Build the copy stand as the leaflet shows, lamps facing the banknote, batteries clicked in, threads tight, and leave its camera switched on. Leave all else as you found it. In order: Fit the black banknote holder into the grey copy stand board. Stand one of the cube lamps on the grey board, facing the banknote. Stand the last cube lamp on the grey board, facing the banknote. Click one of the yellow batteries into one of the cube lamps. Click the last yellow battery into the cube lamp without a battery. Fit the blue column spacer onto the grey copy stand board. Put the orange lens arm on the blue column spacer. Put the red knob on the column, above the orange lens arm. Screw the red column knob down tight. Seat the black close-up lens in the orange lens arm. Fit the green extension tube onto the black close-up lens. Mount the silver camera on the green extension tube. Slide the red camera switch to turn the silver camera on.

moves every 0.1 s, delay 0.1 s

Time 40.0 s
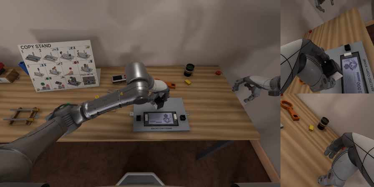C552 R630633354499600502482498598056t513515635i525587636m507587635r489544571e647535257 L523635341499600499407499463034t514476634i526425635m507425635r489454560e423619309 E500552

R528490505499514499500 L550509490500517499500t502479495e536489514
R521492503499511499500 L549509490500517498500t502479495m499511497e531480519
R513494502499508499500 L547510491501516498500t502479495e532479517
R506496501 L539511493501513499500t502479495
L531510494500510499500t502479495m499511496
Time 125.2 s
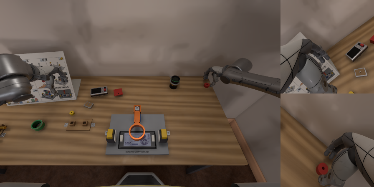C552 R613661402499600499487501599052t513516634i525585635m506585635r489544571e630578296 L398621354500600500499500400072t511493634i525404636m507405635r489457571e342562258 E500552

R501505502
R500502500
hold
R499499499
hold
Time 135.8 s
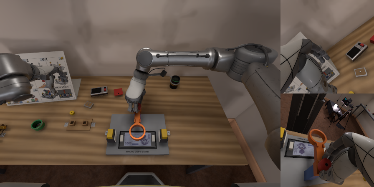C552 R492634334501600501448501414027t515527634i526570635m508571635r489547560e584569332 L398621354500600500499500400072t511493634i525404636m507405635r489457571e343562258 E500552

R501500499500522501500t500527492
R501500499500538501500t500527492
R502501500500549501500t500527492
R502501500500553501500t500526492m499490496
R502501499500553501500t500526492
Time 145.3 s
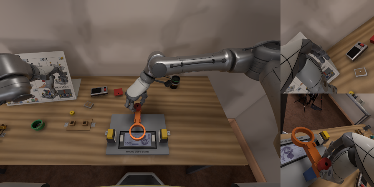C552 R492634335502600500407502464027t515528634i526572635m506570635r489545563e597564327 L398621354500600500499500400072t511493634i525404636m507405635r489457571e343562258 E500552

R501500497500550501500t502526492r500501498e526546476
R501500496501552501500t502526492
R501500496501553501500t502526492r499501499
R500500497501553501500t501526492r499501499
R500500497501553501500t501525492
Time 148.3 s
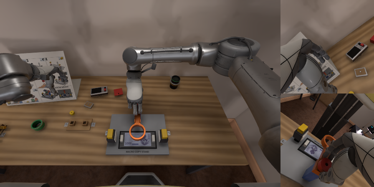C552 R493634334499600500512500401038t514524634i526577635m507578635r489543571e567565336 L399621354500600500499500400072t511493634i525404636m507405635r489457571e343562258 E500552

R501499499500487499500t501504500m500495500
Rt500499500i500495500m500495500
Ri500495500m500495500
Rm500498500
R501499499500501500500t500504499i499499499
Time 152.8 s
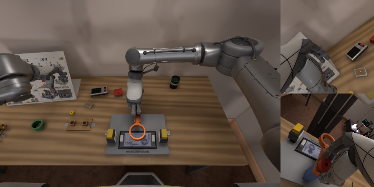C552 R493635334499600500505500400040t514522634i525578636m507578635r489543571e569564336 L398621354500600500499500400072t511493634i525404636m507405635r489457571e343562258 E500552

R501499499500480499500t501503500i500494500m500495500
R502499499500491499500t500503500i500494500m500495500
Rt500503500i500494500m500495500
Rt500499500i500494500m500495500
Rt500501500i500498500m500499500
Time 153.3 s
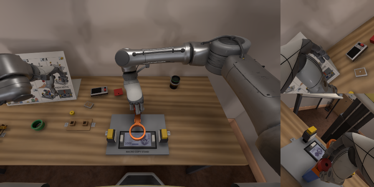C552 R493635334500600500523500403031t514525634i526571636m507572636r489543571e564564337 L399621354500600500499500400072t511493634i525404636m507405635r489457571e343562258 E500552

R501499499501502500500t501512498i499494498m500495498r500500498
R500499500501509500500t502522495i498490497m500491496r500500497
R500499500501520500500t502521495r500500497e515499498
R501499499500536500500t501516496i499491497m500492497r500500497
R501499499500548501500t501518495i498489496m500491496r500500497e539501493
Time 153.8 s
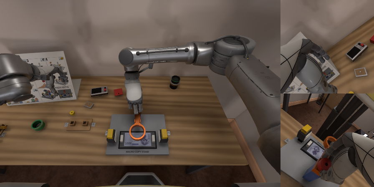C552 R493635334501600501493501400028t515527634i526571636m507571635r489543568e571564336 L399621354500600500499500400072t511493634i525404636m507405635r489457571e343562258 E500552

R501499499500552501500t502521494i498488496m500490496r500500497
R501499499500553501500t502524493i498487496m499489496r500500497
R501499499500553501500t502524493r500501497e543494486
R502499499501552500500t502523493r500501497
R502500499501550501500t502523493e534497485
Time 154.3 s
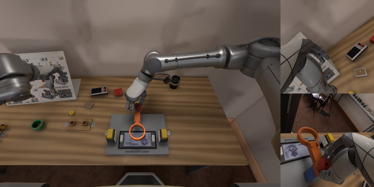C552 R492635335502600500414502449027t515528634i526571635m506571635r489544563e593561330 L398621354500600500499500400072t511493634i525404636m507405635r489457571e343562258 E500552

R501499498500548501500t502523493r500501498e533526480
R501499498500548502500t502523493
R501499498501550501500t502523493r500501499e515557477
R501499497501552501500t502523493r499501499
R500499498501553501500t502523493
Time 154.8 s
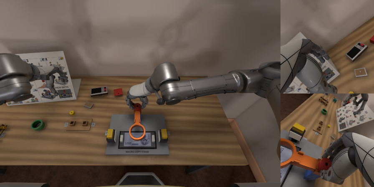C552 R492635334501600499407502538027t515528634i526571635m506571635r489546561e603583318 L398621354500600500499500400072t511493634i525404636m507405635r489457571e343562258 E500552

R500499498501552500500t501523493
R500499498501550500500t501517495i498490497m500492497
R500499498501539500500t500506499i499497499m500497499
R500499498501524499500t500499500i500501500m500501500
R500499498501511499500
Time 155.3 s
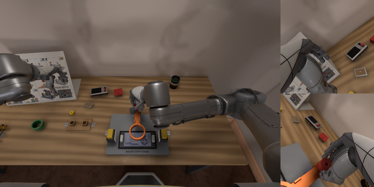C552 R492635335499600499459501591029t515526634i526572635m506572635r488546560e590603315 L398621354500600500499500400072t511493634i525404636m507405635r489457571e343562258 E500552

Ri500501500m500501500
R501499498t500500499i500501500
R501499498500499500500t500498500i500503500m500503500
R501499498500493500500t499494500i500508500m500508500r501499503
R501499499500484500500t499492500i499510499m501511499r501499506e515484503
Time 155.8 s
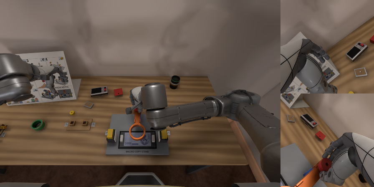C552 R492635334500600499458501591037t514524634i526576636m506576636r489546561e590603316 L398621354500600500499500400072t511493634i525404636m507405635r489457571e343562258 E500552

R501499499500469500500t499495500i499507499m501508499r500499506
R502499499500456500500i500503500m501503500r500499506
R502499499500449501500m500499500r500499505
R502499499499448501500r500499504
R501498500499449501500m500499500
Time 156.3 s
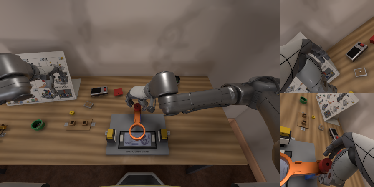C552 R492635334502600500406502534048t513518634i526583635m507583635r489544570e603583319 L398621354500600500499500400072t511493634i525404636m507405635r489457571e343562258 E500552

R501498501499450501500
R502498501499451501500
R502497501499453501500
R500497499499451501500
R500497498499449500500
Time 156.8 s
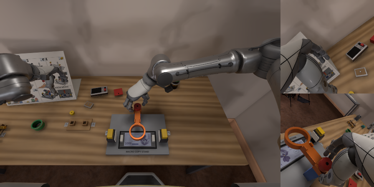C552 R493635335501600501415501447048t513518634i526583635m507583635r489544571e593561329 L398621354500600500499500400072t511493634i525404636m507405635r489457571e343562258 E500552

R500497498499447500500
R500498498499447500500i499499500
R500499498499447499500t501504500i499496500m500496500
R501498499500448499500i500495500e448499511
R501498499500458499500t501504500i500495500m500495500
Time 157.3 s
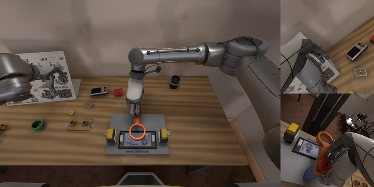C552 R492635334499600501496501400042t514521634i525580635m507580635r489544571e570563336 L398621354500600500499500400072t511493634i525404636m507405635r489457571e343562258 E500552

R501498499500472499500t501504500i500495500m500496500
R502499499500485499500i500495500m500496500
Rt500503500i500495500m500496500
R501500499t500503500i500495500m500496500
Rt500500501i500495500m500496500
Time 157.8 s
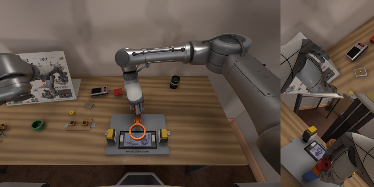C552 R493635334500600500523500403032t514525634i526572635m507573635r489544571e564563337 L399621354500600500499500400072t511493634i525404636m507405635r489457571e343562258 E500552

Rt500498500i500499500m500496500
Ri500501500m500498500
R501499499500502500500t501510498i499495499m500497499
R501499500500508500500t502520496i499490497m500493497r500500497
R501500500500518500500t502523495i498488497m499491496
R501500499501534501500t501518496i499490497r500500497e528500496
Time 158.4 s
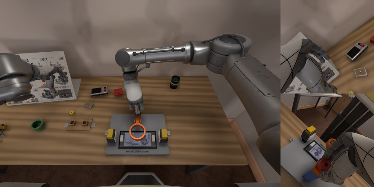C552 R493635334501600500514500401028t515527634i526571635m507571635r489544569e567564336 L399621354500600500499500400072t511493634i525404636m507405635r489457571e343562258 E500552

R502500498501547501500t501520494i498488496m499491496r500500497
R502500499500552501500t502522493i498487496m500490496r500500497
R502499499499553501500t502525492i498487496m500489496r500501497e544497488
R502500499500552501500t502524493r500501497
R502500499501552500500t501524493r500501497
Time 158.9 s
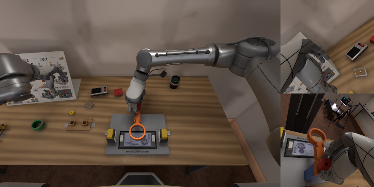C552 R492635334501600500433501425027t515528634i526571635m507571635r489544564e589561331 L398621354500600500499500400072t511493634i525404636m507405635r489457571e343562258 E500552

R502500499500550501500t501524493i498486496r500501497
R502500498500548502500t501524493e533521481
R502500497500548501500t501524493r500501498e529547477
R501500497501550501500t501524493r500501499
R501500497501551501500t501523493
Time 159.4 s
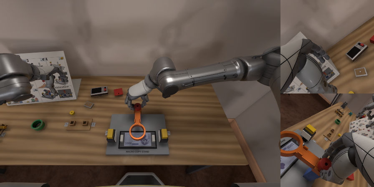C552 R492635335502600499400502507027t515528634i526571635m507570635r489546561e604575321 L398621354500600500499500400072t511493634i525404636m507405635r489457571e343562258 E500552

R501500497501553501500t501523493
R500500497501553500500t501523493
R500500497501551500500t501519495i498489497m500491497
R500499497501540500500t500507499i499496499m500497499
R500499497501526500500t500499500i500501500m500501500
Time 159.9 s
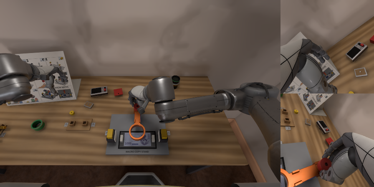C552 R492635335500600499447501585027t515528634i526571635m507571635r489546560e593600316 L398621354500600500499500400072t511493634i525404636m507405635r489457571e343562258 E500552

R500500497501512499500
Ri500501500
Rt500500499m500500499
R500499499500499500500t500498500i500502500m500502500
R500499499500494500500t499494500i500507500m500507500r500499503
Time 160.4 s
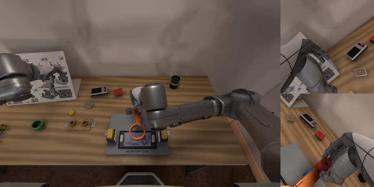C552 R492635335500600500461500592032t514526634i526573636m507573635r489546560e589603316 L398621354500600500499500400072t511493634i525404636m507405635r489457571e343562258 E500552

R501499499500486500500t499491500i500510499m500511500r500499506
R502499499500471500500t499494500i500507500m500508500r500499506e527475501
R502500499499456500500t500498500m500503500r500499506
R502499499499449501500r500499505
R502499499499448501500r500499504
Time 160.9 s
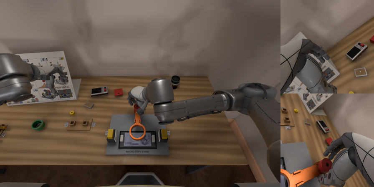C552 R492635334502600500421502561049t513518634i526583636m507583635r489545568e602588318 L398621354500600500499500400072t511493634i525404636m507405635r489457571e343562259 E500552

R502499499499449501500r500499502
R501498500499450501500
R501497501499451501500
R501498501499452501500
R501498499499452501500
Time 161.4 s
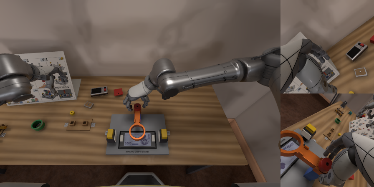C552 R492636335502600501404502473048t513518634i526583636m507583635r489543571e597560328 L398621354500600500499500400072t511493634i525404636m507405635r489457571e343562258 E500552

R501497498499449501500
R501497498499447500500
R500498498499447499500i500499499
R500499498499447499500t501503500i500495499m500497500
R500499498499447499500t501505500i500495500m500495500e448500511
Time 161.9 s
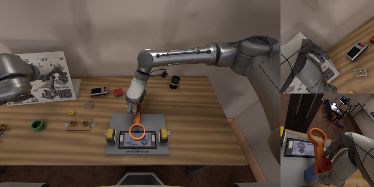C552 R492635334500600501466501406048t513518634i526582635m507583635r489543571e575564335 L398621354500600500499500400072t511493634i525404636m507405635r489457571e343562258 E500552

R501498499500456499500
R501498499500470499500t501504500i500496500m500496500
R502499499500484499500t500503500i500495500m500496500
Rt500503500i500495500m500496500
Rt500503500i500496500m500496500
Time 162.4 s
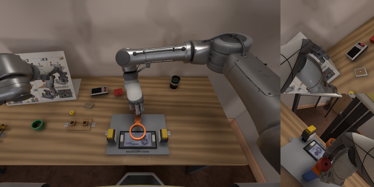C552 R493635334500600500523500403034t514524634i526574635m507576635r489543571e564562337 L399621354500600500499500400072t511493634i525404636m507405635r489457571e343562258 E500552

Rt501503500i500495500m500496500
Rt500499500i500495500m500496500
R500500498500504500500t500505499i499498499m500498499
R500500498500511500500t501515497i498494498m500494498r500500497
R500500499500525500500t502525493i498490497m500491496e517501498
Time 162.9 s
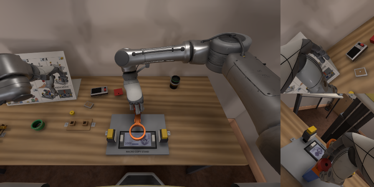C552 R493635334500600500519500402030t514525634i526571635m507572635r489543571e565563337 L399621354500600500499500400072t511493634i525404636m507405635r489457571e343562258 E500552

R501500498500540500500t502526493i498489497m499490496r500500497
R501500498500549500500t502525493i498487497m499488496r500500497
R501500498500552501500t502525492i498487496r500500497e545499489
R501500498500553501500t502525492m500489496r500500497
R501500498501552501500t502526492i498488496r500501497
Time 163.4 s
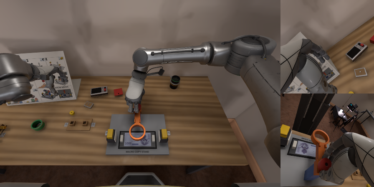C552 R492635334501600500442501418027t515527634i526570635m506571635r489543566e586562332 L398621354500600500499500400072t511493634i525404636m507405635r489457571e343562258 E500552

R501500499501550501500t502526492m500490496r500501497
R502500498500548501500t502526492r500501497
R501500497500547501500t502526492r500501498e532535479
R501500497500548501500t502525492r500501498e528568472
R501500497501552501500t502526492r500502499
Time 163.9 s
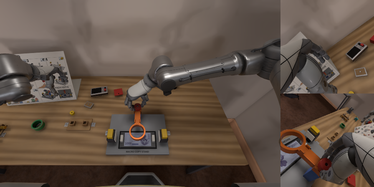C552 R492635334502600499400502495027t515527634i526570635m506571635r489545561e603572322 L398621354500600500499500400072t511493634i525404636m507405635r489457571e343562258 E500552

R500500497502553500500t502525492
R500500497502553500500t502525492m500489496
R500500497501553500500t501525492
R500500498501547500500t501515496i499492498m500493498
R500499497501534500500t500502500i500499500m500499500
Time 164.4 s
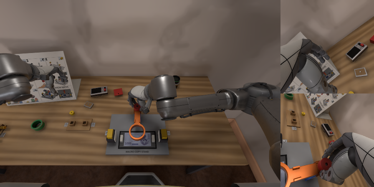C552 R492635335500600499439501579027t515528634i526570635m506572635r489547560e594601315 L398621354500600500499500400072t511493634i525404636m507405635r489457571e343562258 E500552

R500499497501520500500t500499500i500501500m500501500
R500500498501509499500
Rt500499500i500501500
R501500498500499499500t500499500m500500499
R501500498500497499500t499496500i500504500m500503500
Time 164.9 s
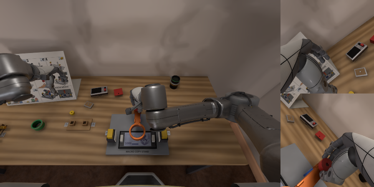C552 R492635335499600500462500592031t515526634i526572635m506574635r489547560e589605315 L398621354500600500499500400072t511493634i525404636m507405635r489457571e343562258 E500552

R501499499500491500500t499493500i499509500m500508500r500498504
R501499499500480500500i499509500m500510500r500497507
R501499499500464500500m500506500r500497507e531469503
R502500499500453500500m501501500r500499506
R503499499500448501500r500500504
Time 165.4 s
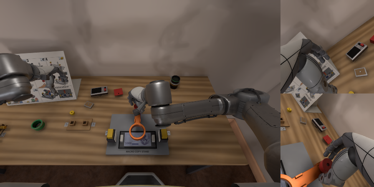C552 R492635334501600500428501570048t513519634i525582636m506584635r489543568e600594316 L398621354500600500499500400072t511493634i525404636m507405635r489457571e343562259 E500552

R502498499499448501500
R501497500499449501500
R501498501499451501500r500500501
R502498502499452501500e479453522
R501498501499452501500
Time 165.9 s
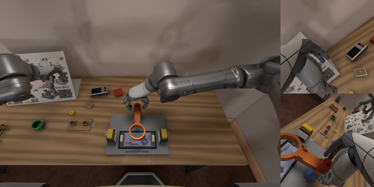C552 R492636334502600501401502483048t513519634i525582636m507583635r489544571e599565326 L398621354500600500499500400072t511493634i525404636m507405635r489457571e343562258 E500552

R500497499499450500500
R500497498499448500500
R500498498499447500500
R501498498499447500500t500501500i500498500m500499500e451505514
R501498498499447499500t501505500i500495500m500495500
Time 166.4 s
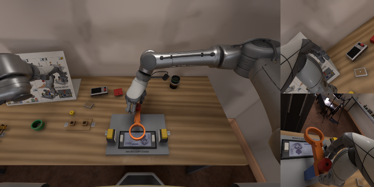C552 R492635334500600501455500411048t513519634i525582636m507583635r489544571e579565334 L398621354500600500499500400072t511493634i525404636m507405635r489457571e343562258 E500552

R501499499500449499500i500495500e450498510
R500499499500461499500i500495500m500495500
R501499499500476499500t501503500i500495500m500495500
R502499499500488499500t500503500i500495500m500495500
Rt500503500i500495500m500495500
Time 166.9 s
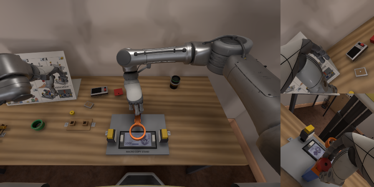C552 R493635334500600500522500403034t514524634i525574636m507575635r489544571e564564337 L399621354500600500499500400072t511493634i525404636m507405635r489457571e343562258 E500552

R501499499t500500501i500495500m500495500
Rt500499500i500499500m500495500
R501499499501501500500t500501500i500498500m499500500
R501499499501507500500t501511498i499494499m499497499r500500499
R501499500500516500500t502519496i499490497m499493497r500500497
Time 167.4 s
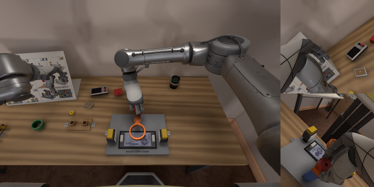C552 R493635334500600501522500402031t514524634i526572636m507571635r489544571e564564337 L399621354500600500499500400072t511493634i525404636m507405635r489457571e343562258 E500552

R501499499500531500500t501519496i499490497m500492497e523500497
R501499499501545500500t501519495i498488496m500491496r500500497
R502499499501551501500t502521494i498487496m500490496r500500497
R502499499500553501500t502524493i498486496m500489496r500500497e546498488
R502500499500553501500t502526492i498485495m500488496r500500497
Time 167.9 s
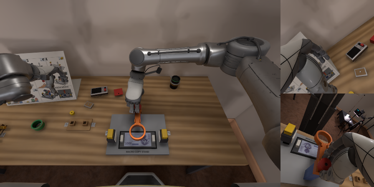C552 R492635334501600501453502412027t515527634i526571636m507570635r489544567e583564333 L399621354500600500499500400072t511493634i525404636m507405635r489457571e343562258 E500552

R502500499500553501500t502526492r500501497
R502500498500551501500t502526492r500501497
R502500497500548501500t502526492r500501497e532517482
R502500497500548501500t502526492e530542477
R502500497501550501500t502526492r500501498
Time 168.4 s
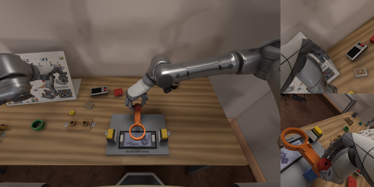C552 R492635335502600499401502486027t515527634i527570635m507570635r489545562e602569324 L398621354500600500499500400072t511493634i525404636m507405635r489457571e343562258 E500552

R501500496501551501500t502526492
R501500496501552501500t502525492m499488495r500501499
R500500496501552500500t502526492
R500499497501552500500t502523493i497486496m499489496
R500499497501543500500t501510498i499494499m500495499
